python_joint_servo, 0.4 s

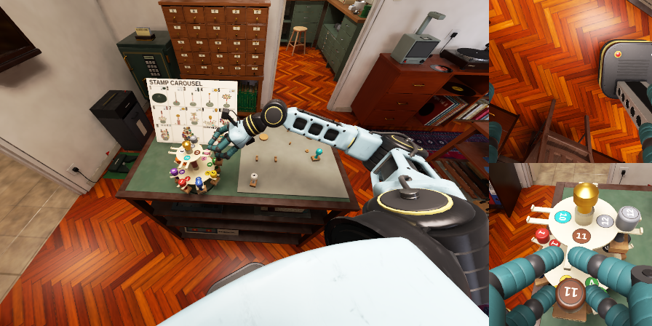R joints 42 60 -46 116 94 -49 61, 493 -105 226, 32 75 -58, 92 -40 -1, 2, tips 19 -12 128, 19 6 127, -19 18 131, -19 -18 131. L joints 37 130 -21 113 -53 97 -85, 292 450 398, 0 0 -100, 0 -100 0, 112, tips 19 66 131, 19 -66 131, -19 -66 131, -19 66 131. Torso joints 749. Base. Head -26 52. Camera 119 -31 622, 55 -27 -79, -44 -90 0
right.servo_j([0.730, 1.051, -0.803, 2.016, 1.636, -0.857, 1.070])
right.gripper.move(0.002)
right.move_thumb(0.019, -0.012, 0.128)
right.move_index(0.019, 0.006, 0.127)
right.move_middle(-0.019, 0.018, 0.131)
right.move_ring(-0.019, -0.018, 0.131)
left.servo_j([0.649, 2.261, -0.365, 1.973, -0.924, 1.694, -1.480])
left.gripper.move(0.112)
left.move_thumb(0.019, 0.066, 0.131)
left.move_index(0.019, -0.066, 0.131)
left.move_middle(-0.019, -0.066, 0.131)
left.move_ring(-0.019, 0.066, 0.131)
torso.move(0.749)
base.move(0.000, 0.000, 0.000)
head.move(-0.451, 0.916)

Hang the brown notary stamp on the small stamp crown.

right.servo_j([0.746, 1.025, -0.817, 2.017, 1.582, -0.846, 1.124])
right.move_middle(-0.019, 0.006, 0.127)
right.move_ring(-0.019, -0.006, 0.127)
left.servo_j([0.650, 2.260, -0.366, 1.973, -0.923, 1.694, -1.481])
